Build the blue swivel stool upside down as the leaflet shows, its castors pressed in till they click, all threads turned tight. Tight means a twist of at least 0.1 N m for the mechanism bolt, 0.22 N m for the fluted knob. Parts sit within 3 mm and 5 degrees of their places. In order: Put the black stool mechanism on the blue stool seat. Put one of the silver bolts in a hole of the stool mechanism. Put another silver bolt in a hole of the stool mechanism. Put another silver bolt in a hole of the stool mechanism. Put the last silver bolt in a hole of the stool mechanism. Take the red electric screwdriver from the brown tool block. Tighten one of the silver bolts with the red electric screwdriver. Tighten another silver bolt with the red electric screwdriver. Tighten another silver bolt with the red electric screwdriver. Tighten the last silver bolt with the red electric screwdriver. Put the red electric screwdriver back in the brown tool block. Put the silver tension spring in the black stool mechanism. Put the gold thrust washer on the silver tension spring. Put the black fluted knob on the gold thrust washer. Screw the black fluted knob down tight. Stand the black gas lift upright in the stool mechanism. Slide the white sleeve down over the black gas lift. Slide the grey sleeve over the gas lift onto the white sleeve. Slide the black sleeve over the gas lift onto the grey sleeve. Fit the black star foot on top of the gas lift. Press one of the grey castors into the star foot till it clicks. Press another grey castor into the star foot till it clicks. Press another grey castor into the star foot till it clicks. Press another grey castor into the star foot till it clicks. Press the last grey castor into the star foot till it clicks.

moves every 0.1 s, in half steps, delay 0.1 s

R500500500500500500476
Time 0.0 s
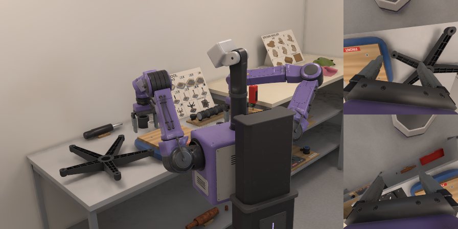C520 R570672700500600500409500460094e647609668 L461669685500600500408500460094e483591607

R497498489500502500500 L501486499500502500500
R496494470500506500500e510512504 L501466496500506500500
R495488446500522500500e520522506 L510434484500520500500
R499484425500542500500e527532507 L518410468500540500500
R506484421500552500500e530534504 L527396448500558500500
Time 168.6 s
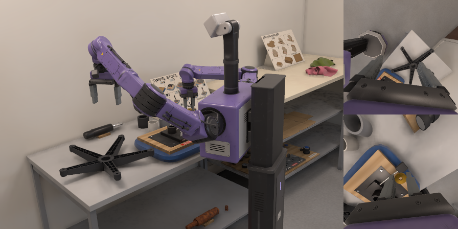C520 R516679776500600500598500519031e599634777 L430613624500600500406500534094e477592563

R465502369
R465506369
R465510369499502501500
R466514371
R469520377e411514497
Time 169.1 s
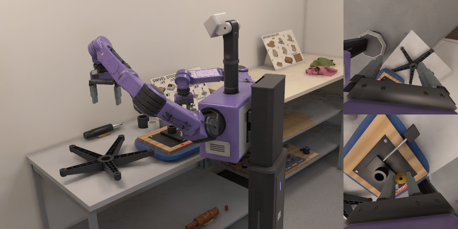C520 R508680746500600500598500518031e586632779 L430613624500600500406500534094e477592563

R474526398e423516495
R481528426
R488522459
hold
hold
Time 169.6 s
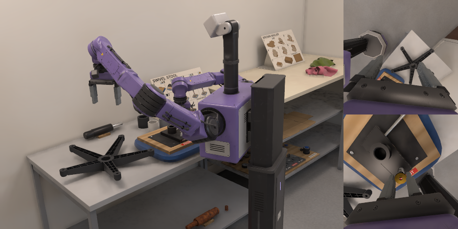C520 R503684729500600500598500518031e571635778 L430613624500600500406500534094e477592563

hold
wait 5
R500502500
R500504500
R500508500
R500512500
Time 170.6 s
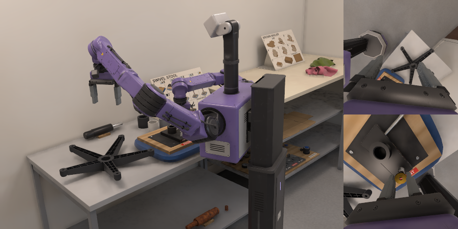C520 R503685728500600500598501518031e571635778 L430613624500600500406500534094e477592563

R500514500
R500516500
R500516500
R501518499
R503518500
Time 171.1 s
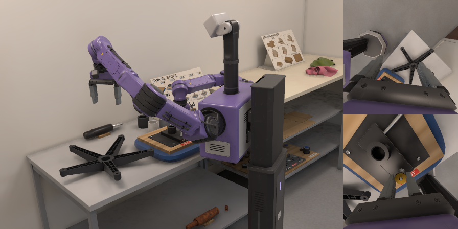C520 R503688728500600500598500518031e571636778 L430613624500600500406500534094e477592563

R501516501
R500510500
hold
hold
hold
R500502500500500500517
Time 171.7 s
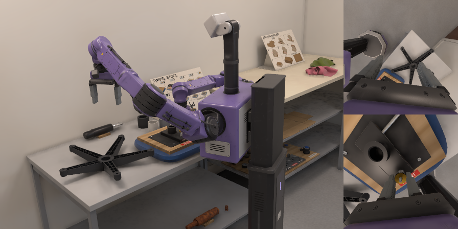C520 R503691728500600500598500518031e571637778 L430613624500600500406500534094e477592563

hold
hold
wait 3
R500480500
R500460503
R502444515
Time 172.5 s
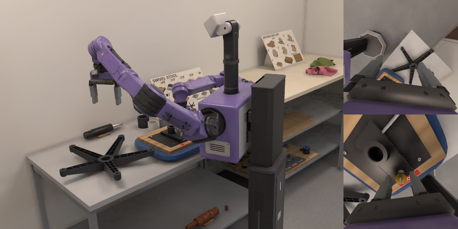C520 R503691728500600500598500518048e571637778 L430613624500600500406500534094e477592563

R506442532500498500500
R513452566500494500500
R519468598499492499500
R523484621499488499500
R523496629500484500514
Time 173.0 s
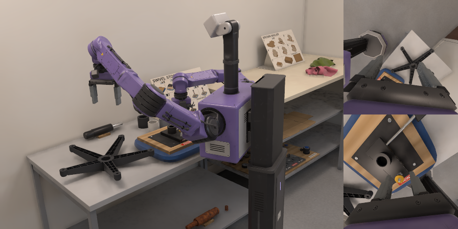C520 R505680737500600500598501521048e578632778 L430613624500600500406500534094e477592563

R525504631501482499500
R525510631503482500500
R525514631501482499500
R525518631501482501500
R525522631500482500500
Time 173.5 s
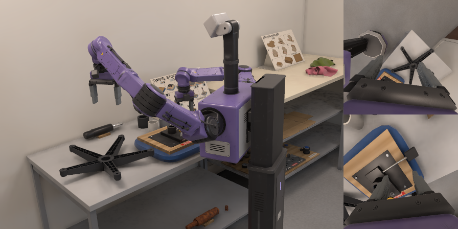C520 R510680765500600499595500532062e593632778 L430613624500600500406500534094e477592563

R526524629503482500500
R524526628503482500500
R524528628503482500500
R524532628500482500500e497512503
R524536628500482500500
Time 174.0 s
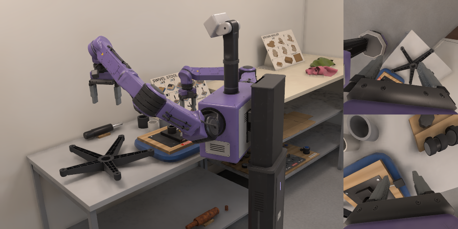C520 R515686792500600499589500545062e598633777 L430613624500600500406500534094e477592563

R523540626501482499500
R521544625503482500500
R521552619503484500500
R519556610501486501500
R515558584
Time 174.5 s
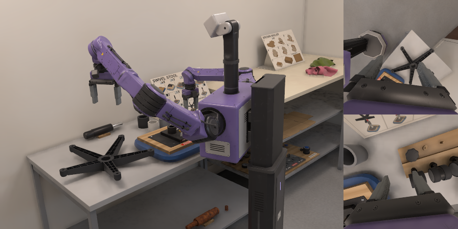C520 R520694819500600499583500556062e593635778 L430613624500600500406500534094e477592563

R510552558
R503536530503498500500
hold
hold
hold
